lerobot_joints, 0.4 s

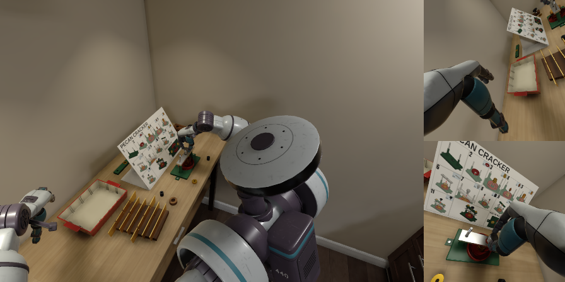R joints 73 55 -40 120 51 -84 41, 693 -254 149, -1 0 -100, 99 12 -1, 10, tips 21 37 153, 24 79 154, 9 56 78. L joints 45 89 -7 119 86 -54 -9, 640 448 281, 27 13 -95, -80 59 -15, 119, tips 21 14 152, 30 -130 154, 6 -130 154. Torso joints 453. Base. Camera -61 406 1011, 51 -59 -63, -73 -68 6
{"right_j1.pos": 72.5, "right_j2.pos": 55.5, "right_j3.pos": -39.6, "right_j4.pos": 120.3, "right_j5.pos": 50.9, "right_j6.pos": -84.3, "right_j7.pos": 40.9, "right_grip.pos": 8, "right_thumb_x.pos": 21.4, "right_thumb_y.pos": 37.4, "right_thumb_z.pos": 152.8, "right_index_x.pos": 23.6, "right_index_y.pos": 79.2, "right_index_z.pos": 154.2, "right_middle_x.pos": 8.7, "right_middle_y.pos": 56.0, "right_middle_z.pos": 78.3, "left_j1.pos": 45.0, "left_j2.pos": 89.0, "left_j3.pos": -7.3, "left_j4.pos": 119.2, "left_j5.pos": 86.0, "left_j6.pos": -54.0, "left_j7.pos": -8.5, "left_grip.pos": 100, "left_thumb_x.pos": 21.4, "left_thumb_y.pos": 13.5, "left_thumb_z.pos": 151.9, "left_index_x.pos": 29.9, "left_index_y.pos": -129.6, "left_index_z.pos": 153.6, "left_middle_x.pos": 5.8, "left_middle_y.pos": -130.2, "left_middle_z.pos": 154.5, "t1.pos": 453.4, "forward.pos": 0.0, "left.pos": 0.0, "turn_left.pos": 0.0}

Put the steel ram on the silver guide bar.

{"right_j1.pos": 71.2, "right_j2.pos": 55.8, "right_j3.pos": -39.5, "right_j4.pos": 120.8, "right_j5.pos": 49.6, "right_j6.pos": -82.7, "right_j7.pos": 41.3, "right_grip.pos": 0, "right_thumb_x.pos": 22.4, "right_thumb_y.pos": 48.9, "right_thumb_z.pos": 150.0, "right_index_x.pos": 25.2, "right_index_y.pos": 68.1, "right_index_z.pos": 151.4, "right_middle_x.pos": 8.7, "right_middle_y.pos": 56.0, "right_middle_z.pos": 78.2, "left_j1.pos": 45.0, "left_j2.pos": 89.0, "left_j3.pos": -7.3, "left_j4.pos": 119.2, "left_j5.pos": 86.0, "left_j6.pos": -54.0, "left_j7.pos": -8.5, "left_grip.pos": 100, "left_thumb_x.pos": 21.3, "left_thumb_y.pos": 13.5, "left_thumb_z.pos": 151.9, "left_index_x.pos": 29.9, "left_index_y.pos": -129.5, "left_index_z.pos": 153.6, "left_middle_x.pos": 5.8, "left_middle_y.pos": -130.0, "left_middle_z.pos": 154.5, "t1.pos": 453.4, "forward.pos": -0.1, "left.pos": -0.1, "turn_left.pos": 0.0}
